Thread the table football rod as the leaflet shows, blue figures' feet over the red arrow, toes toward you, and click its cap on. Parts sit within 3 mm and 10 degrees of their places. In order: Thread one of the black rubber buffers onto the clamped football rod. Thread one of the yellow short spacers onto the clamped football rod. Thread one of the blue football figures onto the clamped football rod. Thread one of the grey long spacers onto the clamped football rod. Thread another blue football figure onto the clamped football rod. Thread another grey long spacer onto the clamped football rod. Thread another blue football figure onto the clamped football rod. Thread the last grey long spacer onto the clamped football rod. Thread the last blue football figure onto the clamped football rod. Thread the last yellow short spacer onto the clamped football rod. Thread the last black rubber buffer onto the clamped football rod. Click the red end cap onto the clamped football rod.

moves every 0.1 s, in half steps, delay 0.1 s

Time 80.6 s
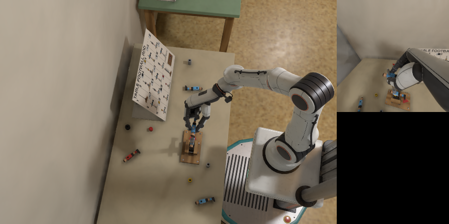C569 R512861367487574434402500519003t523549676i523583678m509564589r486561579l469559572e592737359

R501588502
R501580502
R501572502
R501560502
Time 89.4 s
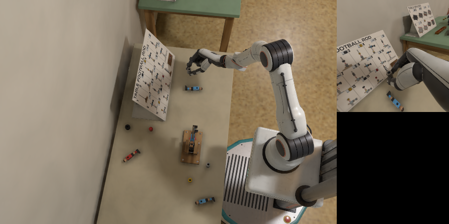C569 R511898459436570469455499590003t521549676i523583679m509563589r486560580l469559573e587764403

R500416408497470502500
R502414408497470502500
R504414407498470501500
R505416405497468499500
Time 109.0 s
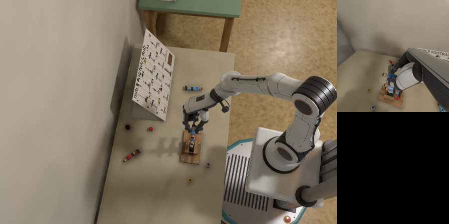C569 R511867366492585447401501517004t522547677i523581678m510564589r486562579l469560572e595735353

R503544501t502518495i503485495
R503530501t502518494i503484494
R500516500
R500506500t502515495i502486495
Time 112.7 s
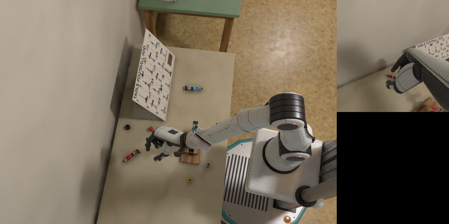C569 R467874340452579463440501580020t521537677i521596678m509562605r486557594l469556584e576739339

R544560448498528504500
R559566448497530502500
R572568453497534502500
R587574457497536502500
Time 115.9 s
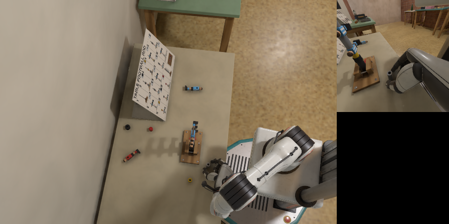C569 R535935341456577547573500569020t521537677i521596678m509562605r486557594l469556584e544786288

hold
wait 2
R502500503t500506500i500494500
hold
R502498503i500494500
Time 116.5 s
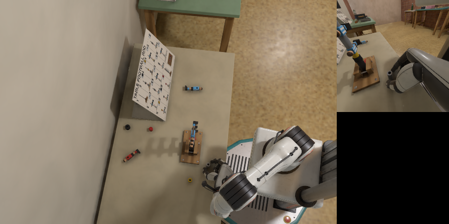C569 R535935341456577547572500569014t521542677i522592678m509562605r486557594l469556584e544786288

Rt500505500i500494500
Rt500504500i500494500
Rt500505500i501494500
Rt500505500i501494500
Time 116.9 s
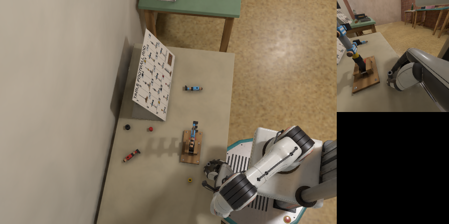C569 R535934341456577547572500569006t521546677i522585679m509562605r486557594l469556584e544786288

Rt500501499i500497499
Rt501507498i501492497m500500498r500500498l501500499
Rt501514496i502486495m500499495r500500496l501501496
R501498502t502519494i503483494m500500495r500500496
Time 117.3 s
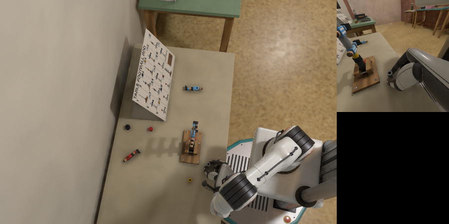C569 R535934341456577547572500569004t521547677i522583678m509562603r486557592l470556583e544786288

R501484502m500500495r500500496l501501496
R500470500500496500500m500500495r500500496l501501497
R494470495500484500500r500500496l501501497
R485476489500470500500m500500496r500501496l500501497
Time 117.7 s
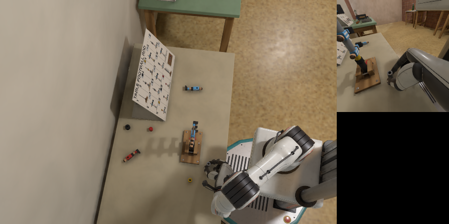C569 R534930341454577544569500573003t522548676i523583678m509562597r486557587l470557578e547781288

R465474478500456500500m500500496r500501496l500500497
R448468468500450500500m500500496r500501496l500501497
R431460463501446502500m500500496r500501496l500501497
R416454463499442503500m500501496l500501497
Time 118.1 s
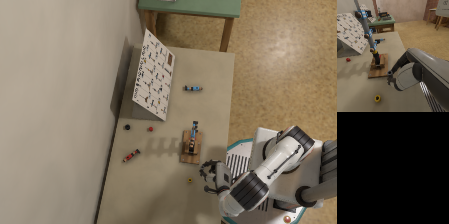C569 R522923333442577525538500592003t522548676i523583678m509562593r486558582l470559574e553774287

R406446470499442503500r499502498l500501498
R399440477499444503500
R393432486501446504500
R395426495501448504500m500501499r500502499
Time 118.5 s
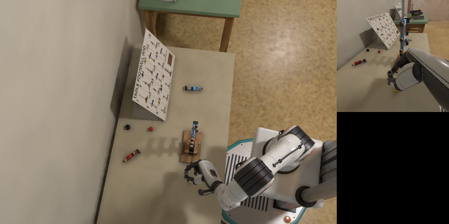C569 R500911326437577498497501600003t522548676i523583678m509563590r486560580l469560573e554762301

R398420507501450504500
R406418519501454504500
R412412527501458504500
R423412533499462503500
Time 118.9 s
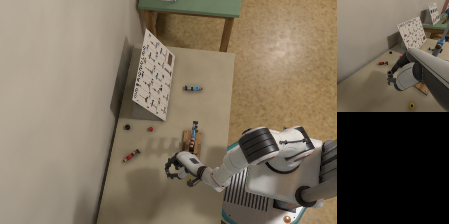C569 R479894328441577475462501593004t522548676i523583678m509564589r486561579l469560572e559749323

R438414540499464503500
R449416545499468503500
R462422548499472503500
R474430547501476502500
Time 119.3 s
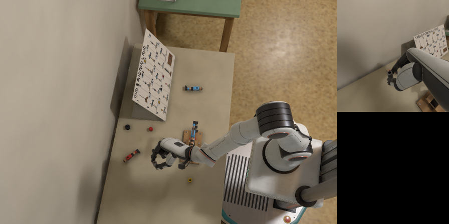C569 R468878335448576461441501580004t522548676i523583678m509564589r486561579l469560572e572740337

R485436545501480502500
R492444542499484503500
R499450537499486503500
R502456535500488500500
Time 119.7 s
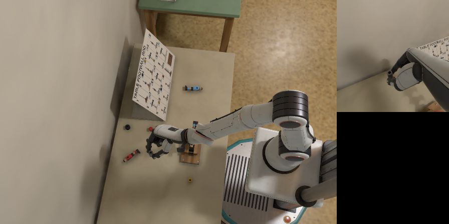C569 R466866343453576454430500572004t522548676i523583678m509564589r486561579l469560572e582737342

R505458533500488500500
R510462532500488500500
R516464530500488500500
R519462531500488500500
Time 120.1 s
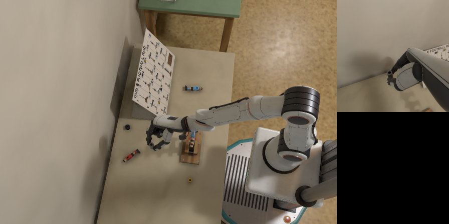C569 R468857350458576450424500565004t522548676i523583678m509564589r486561579l469560572e589735344

R525460533500488500500
R535456537500488500500
R551452542500484500500
R569448547500482500500
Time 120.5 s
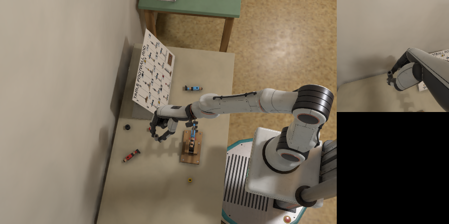C569 R475848358462576447418500558004t522548676i523583678m509564589r486561579l469560572e598733343

R589450548501480497500
R604456542501480497500
R608468533501482497500
R598478522501482497500
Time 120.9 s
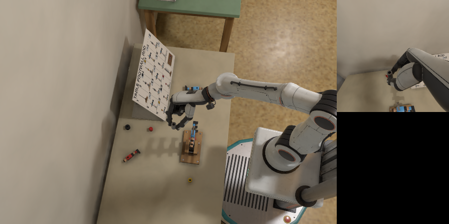C569 R497838367469576443412499548004t522548676i523583678m509564589r486561579l469560572e611733336

R582490509501482497500
R567498502499484498500
R540510494499488498500
R514518493501492497500
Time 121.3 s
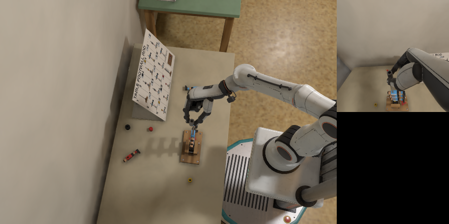C569 R512837367474576441408499539004t522548676i523583678m509564589r486561579l469560572e614733331

R500516493
R498506497499496498500
R500500500t503517495
hold
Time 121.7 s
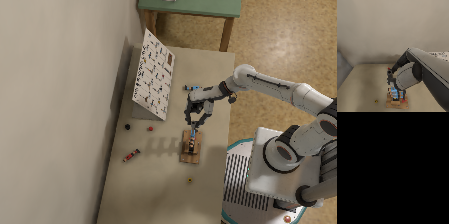C569 R512839366476577440407500537004t522548676i523583678m509564589r486561579l469560572e613733333

hold
R502500499
R502502499
R502506499
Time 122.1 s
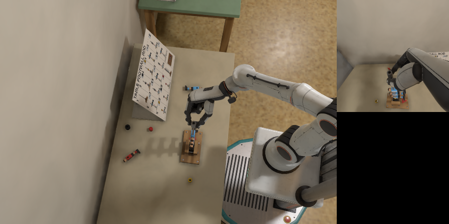C569 R512840366477577440407500537004t522548676i523583678m509564589r486561579l469560572e613733333

R500508500
R500508500
R500508500
R502510499
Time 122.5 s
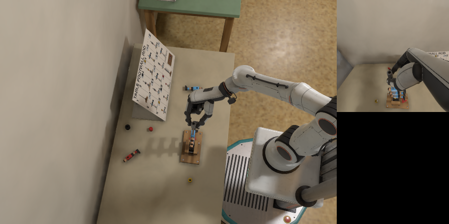C569 R512842366477577440407500537004t522548676i523583678m509564589r486561579l469560572e612733334

R502510499
R500510500
R501508502
R501508502
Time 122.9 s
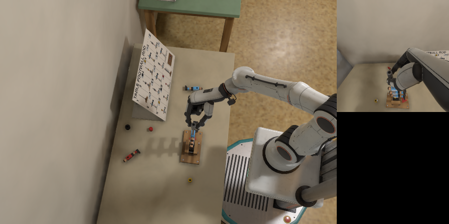C569 R512844366477577440407500537004t522548676i523583678m509564589r486561579l469560572e611733335

R500508500
hold
hold
hold
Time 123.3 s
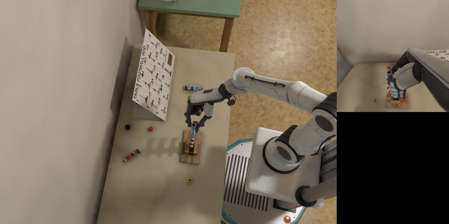C569 R512845366477577440407500537004t522548676i523583678m509564589r486561579l469560572e610733336

R500512500
R500528500
R500544500
R500554500
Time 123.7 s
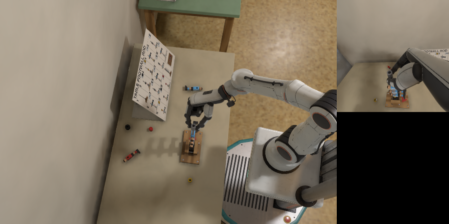C569 R512851366477577440407500537004t522548676i523583678m509564589r486561579l469560572e607733340

R500562500
R500562500
R502556499
R502546499
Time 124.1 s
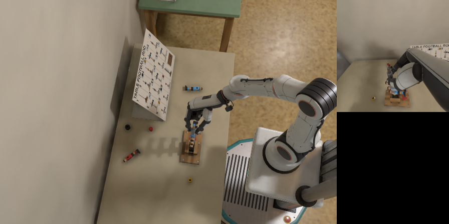C569 R512864366477576440407501536004t522548676i523583678m509564589r486561579l469560572e598734351

R500532500
R500520500
R500508500
hold
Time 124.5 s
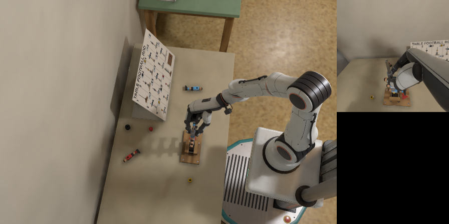C569 R512869366477576440407500537004t522548676i523583678m509564589r486561579l469560572e594735355

hold
R501500502t502513496i502487496
Rt501504499i501496499
Rt500499500i500501500
Rt500499500i500501500
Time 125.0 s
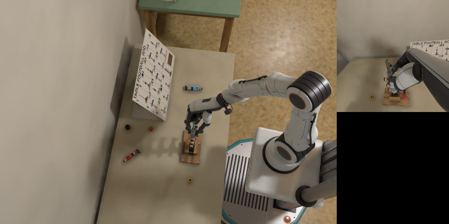C569 R512869366477577440407500537005t523547677i523583678m509564589r486561579l469560572e594735355

R502498503t500499500i500502500
R503498505t500498500i500502500
R506494513t500495500i499507500m500499502r500499502l500499502
R509490523500502500500t499492500i498509500m500501505r500500505l500500504
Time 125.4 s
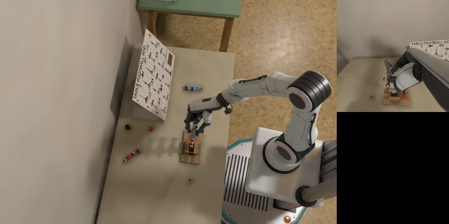C569 R513869367477577440407500537009t522545677i523586678m509564589r486561580l469560572e595735355

R515482543500506500500t499494500m500499507r500498505l500498505
R523478565498512501500t499497500m500498511r500497509l501497508
R529484587498528501500
R533496601498542501500m499501505r499501505l500500504
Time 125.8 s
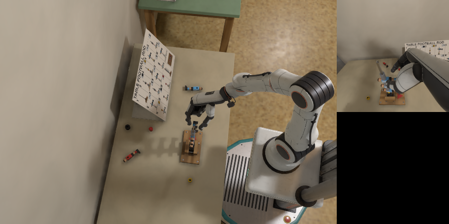C569 R516865379471576442410500544019t521538677i521595678m509562599r486558588l469556580e598735355

R538524600498546501500m499500503r500500503l501500502
R538552598498546501500m500500503r500500503l501500502
R537574593499544498500r500499502
R535580585499540498500m500500502r500499502l500499501
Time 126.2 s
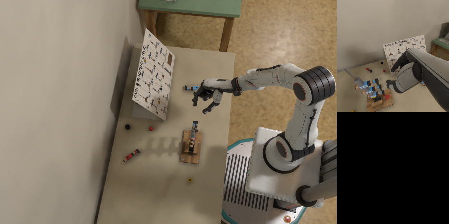C569 R523872401452574454430500572019t521538677i521595678m509562604r486558593l470556584e598738367

R532586585500540500500l500499501
R532590585502538499500
R528588580502534499500
R526590579502534499500
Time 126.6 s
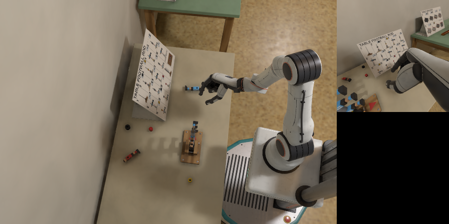C569 R530890421441574467452501588019t521538677i521595678m509561605r486557594l469555585e595750389

R524592581502536499500
R523592579502534499500
R520588571502532499500
R515582565502532499500
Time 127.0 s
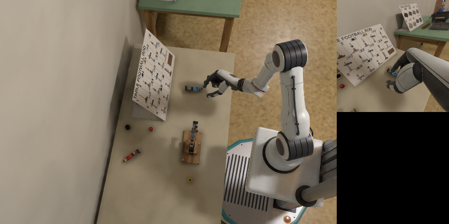C569 R535910439434573482475501597019t521538677i521595678m509562605r486557594l469555585e593767406

R512570553502530499500
R507558542502526499500
R501540526504522499500
R498526511502518499500
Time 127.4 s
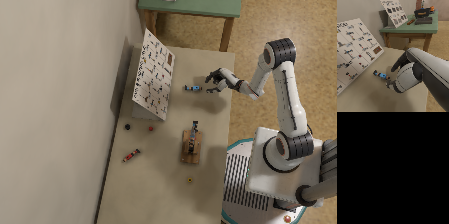C569 R537924451432573495494501600019t521538677i521595678m509562605r486557594l469555585e588779414

R498512501502510499500
hold
R499500498
hold
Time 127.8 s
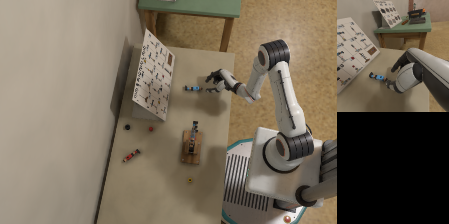C569 R537927452431573500500500600019t521538677i521595678m509562605r486557594l469555585e586781414

hold
hold
hold
R499498496
hold
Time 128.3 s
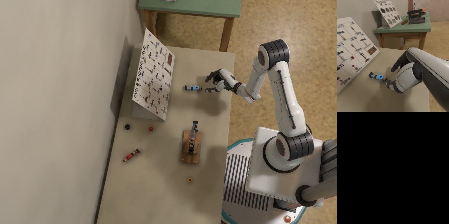C569 R536927452432573500500500600019t521538677i521595678m509562605r486557594l469555585e586781414

hold
hold
R486504497
R470508499
R457514498
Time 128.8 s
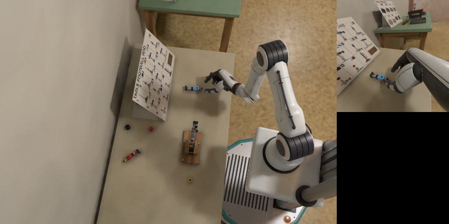C569 R533928452432573500500500600019t521538677i521595678m509562605r486557594l469555585e583782414

R454518497
R462522497500502500500
R472524498
R484520499
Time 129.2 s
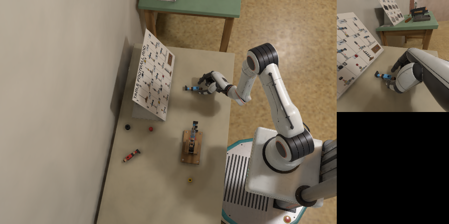C569 R525933452432573500500500600019t521538677i521595678m509562605r486557594l469555585e575787413

R493516497
R499508498
hold
R502498499
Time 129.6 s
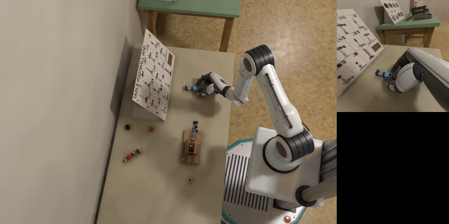C569 R524935452432573500500500600019t521538677i521595678m509562605r486557594l469555585e574789414

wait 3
Rt500505500i500494500
R501498502
Rt500505500i500493500
Rt500504500i501493500
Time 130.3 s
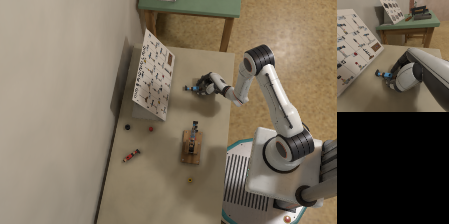C569 R524935453432573500500500600011t521543677i522589679m509562605r486557594l469555585e574789414

Rt500504500i501493500
Rt500504500i501493500
Rt500504500i501493500
Rt500501500i500497499
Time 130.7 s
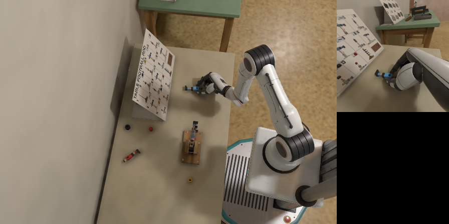C569 R524935453432573500500500600005t522546677i523583679m509562605r486557594l469555585e574789414

Rt500507498i501492497m500500498r500500498l501501498
Rt501514495i502486494m500500495r500500496l501501496
Rt502519494i503483494r500500496
Rm500500495r500500496l501501496
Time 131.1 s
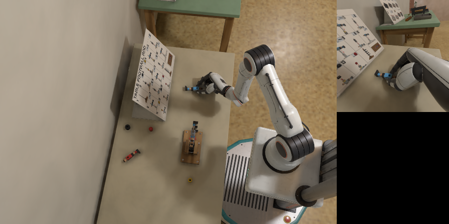C569 R524935453432573500500500600003t521547676i523580678m509562601r486557591l470556581e574789414

R502496499m500500496r500500496l501501496
R502482499m500500496r500500496
R501466497500498500500m500500496r500501496l500501497
R504452488500488500500m500500496r500501496l500501497
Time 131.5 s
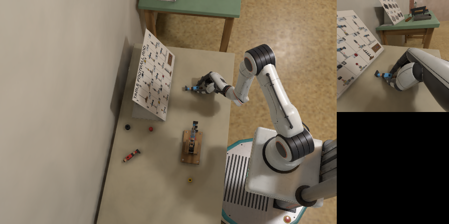C569 R524932452432573500500500600003t521547676i523581678m509562596r486557586l470557577e575786412

R508442473500476500500m500500496r500501496l500501497
R517436447500462500500m500500496r499501496l500501497
R524438423500454500500m500501496l500501497
R531444408498450501500
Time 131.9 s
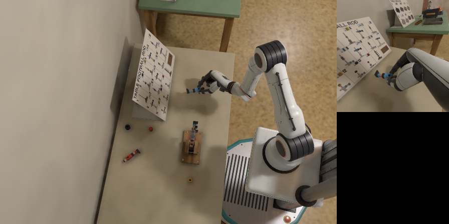C569 R527919441434574484476500597003t521547676i523581678m509563591r486558581l469559573e585773409

R533448400498446501500i502483494m500501498r500502498
R535452396498442501500
R535456399498442501500
R533458404496442501500
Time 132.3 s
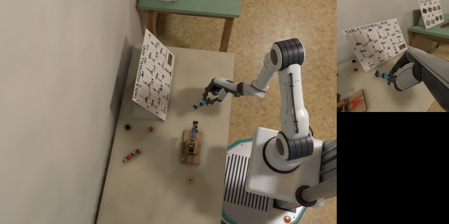C569 R534909418446574460439499580004t521547676i523581678m509564590r486560580l469559572e596763404

R533458407496442501500
R531458411497442499500
R527460416497442499500
R524460418497440499500
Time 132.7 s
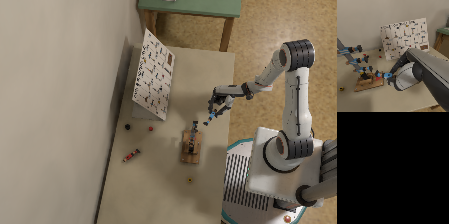C569 R542900397467574441412500548004t521547676i523581678m509564590r486560580l469559572e598756397

R523460421497442499500
R522460426497442499500
R519458429497442499500
R516458431497442499500
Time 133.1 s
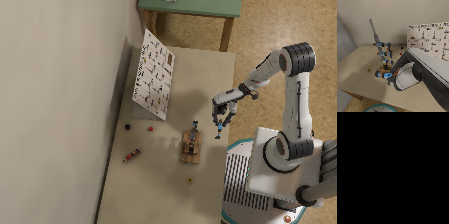C569 R548891380495574433400500508004t521547676i523581678m509564590r486560580l469559572e594751390

R514458432497442499500
R512460436497444499500
R511460439497444499500
R510458440497444499500
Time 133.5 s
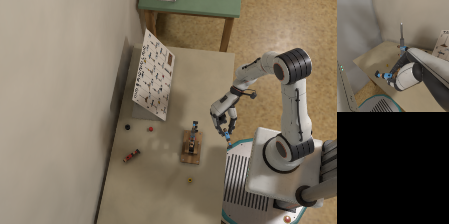C569 R552882367524574437406500466004t521547676i523581678m509564590r486560580l469559572e588746381

R506458442497444499500
R505458443497444499500
R501458446497444499500
R499458450497446499500
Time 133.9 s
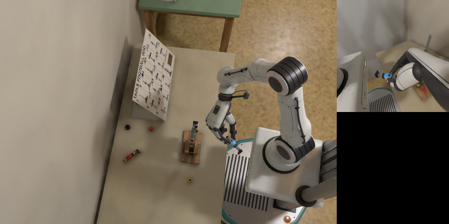C569 R554873356548574452429501430004t521547676i523581678m509564590r486560580l469559572e582743370

R500458451497446499500
R499458452497446499500
R494458456497446499500
R489460456496446498500
